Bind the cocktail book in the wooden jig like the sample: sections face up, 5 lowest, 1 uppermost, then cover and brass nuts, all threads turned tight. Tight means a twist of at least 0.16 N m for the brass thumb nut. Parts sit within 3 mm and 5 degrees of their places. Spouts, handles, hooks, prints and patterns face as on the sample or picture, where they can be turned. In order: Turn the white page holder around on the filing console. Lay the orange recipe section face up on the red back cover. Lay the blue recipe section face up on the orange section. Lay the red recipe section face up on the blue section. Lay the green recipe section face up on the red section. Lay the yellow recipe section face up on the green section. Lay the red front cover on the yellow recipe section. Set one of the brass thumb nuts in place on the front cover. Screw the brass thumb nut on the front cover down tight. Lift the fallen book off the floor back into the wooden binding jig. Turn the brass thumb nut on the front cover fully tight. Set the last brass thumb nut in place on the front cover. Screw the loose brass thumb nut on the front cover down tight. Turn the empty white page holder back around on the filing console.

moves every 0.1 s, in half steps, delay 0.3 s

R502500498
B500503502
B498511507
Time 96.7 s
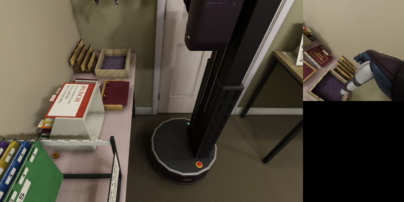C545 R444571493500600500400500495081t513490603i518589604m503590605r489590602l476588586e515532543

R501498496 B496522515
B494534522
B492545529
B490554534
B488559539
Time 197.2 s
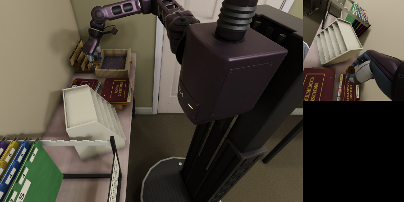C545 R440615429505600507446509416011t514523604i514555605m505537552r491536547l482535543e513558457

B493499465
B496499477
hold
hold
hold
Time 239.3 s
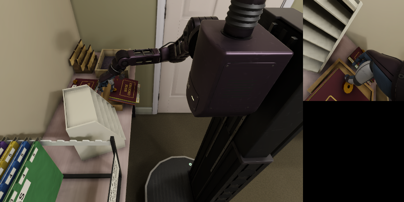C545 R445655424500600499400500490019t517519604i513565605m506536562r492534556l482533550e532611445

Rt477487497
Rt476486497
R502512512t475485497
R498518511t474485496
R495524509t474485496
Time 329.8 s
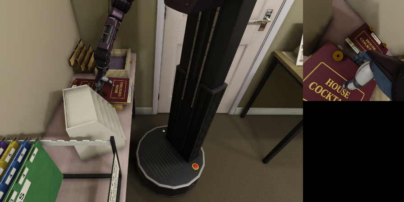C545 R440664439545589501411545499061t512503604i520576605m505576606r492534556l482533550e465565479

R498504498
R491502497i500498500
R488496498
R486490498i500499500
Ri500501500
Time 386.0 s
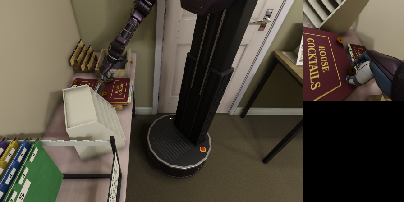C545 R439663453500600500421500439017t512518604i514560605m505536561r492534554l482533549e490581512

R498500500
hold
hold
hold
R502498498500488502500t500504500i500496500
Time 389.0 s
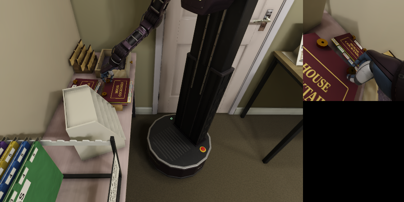C545 R439663453501600499400501500010t512523604i514555605m505537557r492534551l483533546e503592502

R500500500502482500500t500497500i499503500e496496523
R500500502500422500500t500497500
R502500502500384500500
R504498499500372500500e443442623
R503498495500370500500t500499500m500500501
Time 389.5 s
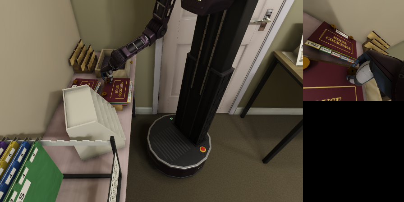C545 R438663453500600500408500540015t512520604i513558605m505537557r492534552l482533547e509597485

R503498495498378500500t501500500m500500505r500500504l500500503
R500498500498408498500t501508499i501493499m500500504r500500503
R501498504498450498500t501503500i500498500m500500503r500500503
R502498500500518498500t501508498i501492498r500501500e510508496
R501498496500578500500t501517495i503483494m500500498r500500498l500500498
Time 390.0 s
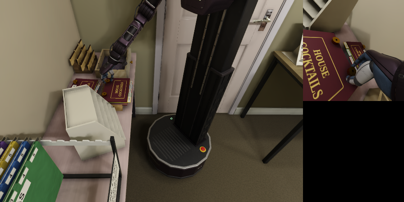C545 R439663453500600500417500444016t512519604i513559605m505537560r492533554l482533549e494585510

R502498498500616502500t501522493i503478492m500500497e603582435
R502498502500628502500t503521493i503480493r500500498l501500498
R500498502500630502500m500500497r500500498l501501498
R500500502500624500500t502514496i502487496m500500498l500500499
R502500500502596500500t501505499i499495499m500500501r500500501
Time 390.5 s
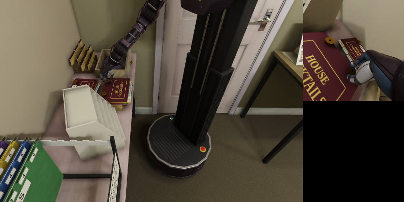C545 R439663453501600500402500479010t512523604i513555604m505537559r492534553l482533548e498588507

R502498500502552500500t500499500i498501500l500500501
R502498500502482502500t500497500i499503500l500500501e494496523
R500500502500420502500t500497500
R502500502500382500500
R502500500500372500500
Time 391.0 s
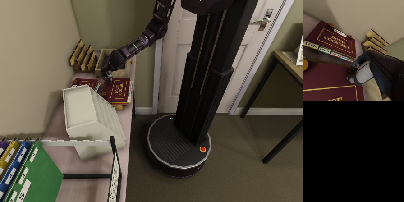C545 R439663453500600499414501550013t512521604i513557605m506537559r492534553l482533547e509598484

R503498493500372500500m500500501l500500501e414426605
R503498493498376500500t501500500m500500503r500500502l500500502
R502498500498406498500t501507499i501494499m500500502
R501498504500450498500t501503500i500499500m500500502
R502498498500518498500t501509498i501491498m499500500r499500500e512508496
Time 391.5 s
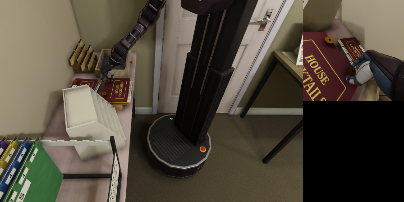C545 R439663453500600501408500461016t512519604i513558605m506537560r492534553l482533548e500589506

R501498496500578500500t501518495i503482494m500500497r500500498l501500498
R502498500498616502500t502525491i504476490
R502498502500628502500t503523492i502480492m500500497r500500497e598580407
R500498502500630502500t504521493i503481493m500500497l500500498
R500500502502624500500t502514496i502487496m500500498
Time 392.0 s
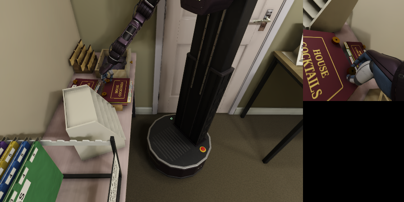C545 R439663453501600500408501460011t512522604i514555605m505537560r492534554l482533549e493584510

R502498502502596500500t501505499i501496499m500500501r500500501l501500500
R502498500502550500500t499499500i499501500l500500501
R502498500502480502500t499497500i499503500e496494523
R502500500500420502500i500502500
R502500502500384500500
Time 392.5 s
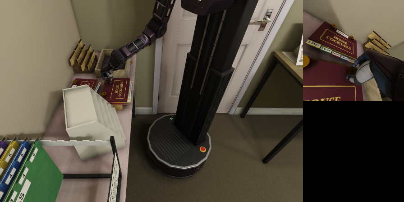C545 R439663453501600499413501549011t513522604i513556605m505537558r492534552l483533547e509597486

R502500500500374500500e443444621
R501498496500370500500t500499500i500501500m500500501r500500501l500500501
R503498495498376500500
R502498500498418498500i500502500m500500502r500500501
Rt501499500m500500502r500500501l500500501
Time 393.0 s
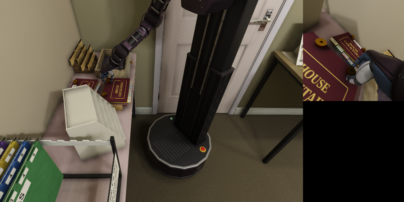C545 R439663453500600501402500481015t512520604i513558605m505537559r492534553l482533548e503592501

Rm500500502r500500501
Ri500501500r500500501
R502498500t500499500m500500501l501500501
hold
R500500500500498500500t500503501i500497501
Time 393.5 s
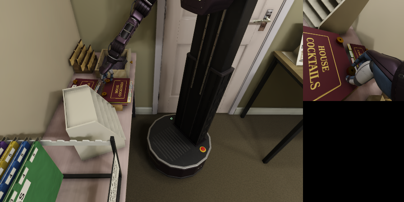C545 R439663453500600500421500439017t513518604i513560605m505537561r492534555l482533549e489580512

R502500498500488500500
R501498496500486500500t500501500i500498500
R501498494500526500500t500508498i500492498l500500499e521518493
R499498496500578500500t500501500i500498500l500499500
R502498500500616500500t500501500
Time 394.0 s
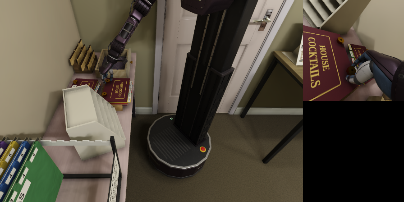C545 R439663453500600500424500435015t513520605i513559606m505536562r492534555l482533550e488580512

R500498502500628502500t502505499i500498499e598580407
R500500502502630502500t502510498i501491498m500500498r500500498l500501498
R500500500502626502500t501508498i501493498l500500498
R502500500502596500500t500502500i500498500m500500499r500500499l501500500
R502500500502552502500t500498500i500503500m500500501r500500501l500500501
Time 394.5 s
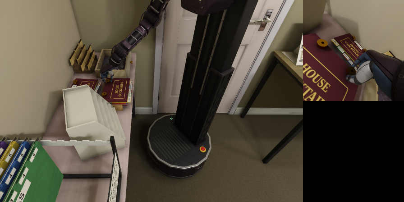C545 R439663453501600499400501500012t512522604i513556605m505536562r492533555l482532550e502591503

R500500500502482502500t500495500i500505500e493494521
R500500500502422500500m500500501r500500501l500500501
R502500502500384500500t500497500
R504498499500372500500t501499500
R504498497498370500500t501500500m500500501e414426607
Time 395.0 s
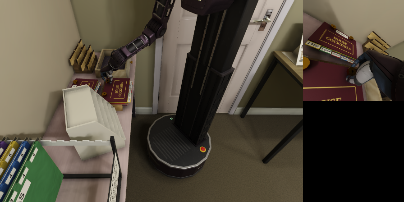C545 R438663453500600500408500539017t511519604i513559605m506537561r492533555l482533549e508597486

R503498495498378498500t501505500i499496500r500500501
R500498502500406498500t501508499i500494499m499500500r500501500
R499498504500450500500t501504500i500497500
R502498498498518500500t500508498i501492498m500500499r500500499l500500499e514510498
R501498496498578500500t500518495i502483495m500500497r500500498l500500498
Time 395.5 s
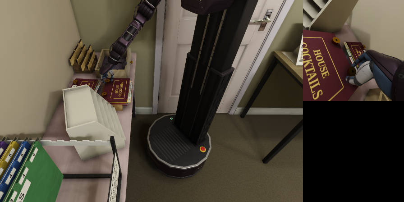C545 R439663452500600500417500444016t512519604i513559605m505536562r492533555l482532550e493584510

R502498498500616500500t502524491i504478491
R500498502500628500500t504522493i503481493m500500497r500500498l501500498e594578408
R500498502500630500500t504519494i500482494m500500497r500500498l501501498
R502498500502626502500t504514496i498486495m500500498
R502500500502594502500t501505499i502495499m500500501r500500501l500500501
